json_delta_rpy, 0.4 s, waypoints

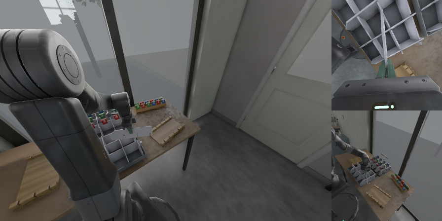R 351 -266 178, 0 -1 -100, 78 -63 1, 4. Base. Head -49 38. Camera -112 -66 702, 52 -59 -62, -75 -66 0

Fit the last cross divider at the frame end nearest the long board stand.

{"arm": {"position": {"x": 32.2, "y": 94.9, "z": 3.5}, "rotation": {"roll": 0.8, "pitch": -0.4, "yaw": 31.9}, "grip": 0.00}, "base": {"forward": 0.0, "left": 0.1, "turn_left": 0.0}}
